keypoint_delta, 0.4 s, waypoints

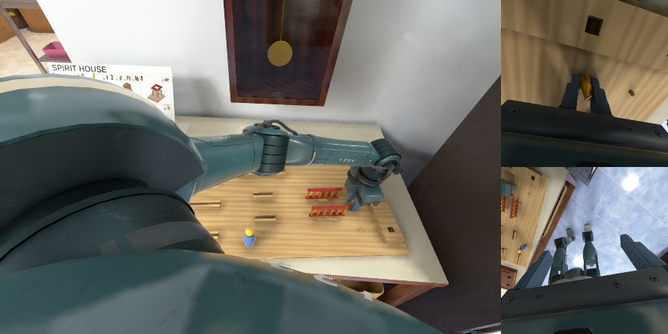R 375 173 29, 0 100 0, 66 0 -75, 110. L 305 606 390, 0 100 1, 5 1 -100, 18. Base. Head 49 49. Camera 628, 0 75 66, 100 0 0

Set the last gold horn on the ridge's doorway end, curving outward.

R500500500 L490433501498501519502501485 B500500500
